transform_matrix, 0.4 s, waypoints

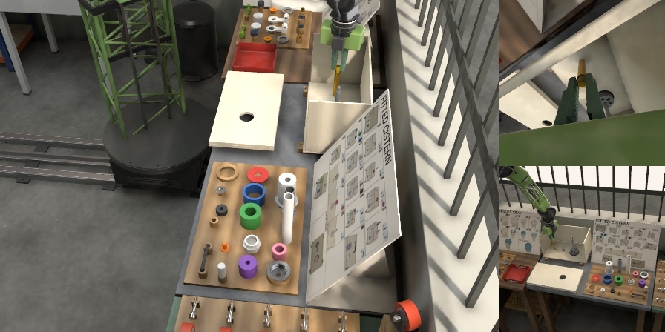R 798 246 916, 0 0 -100, 85 53 0, 13. Base. Camera 1702 -682 1819, -58 39 -71, 58 82 -2
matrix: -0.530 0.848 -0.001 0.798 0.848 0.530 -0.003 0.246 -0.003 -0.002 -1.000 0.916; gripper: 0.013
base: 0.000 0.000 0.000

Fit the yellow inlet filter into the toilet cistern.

matrix: -0.530 0.848 0.001 0.798 0.848 0.530 -0.004 0.246 -0.004 -0.001 -1.000 0.899; gripper: 0.006
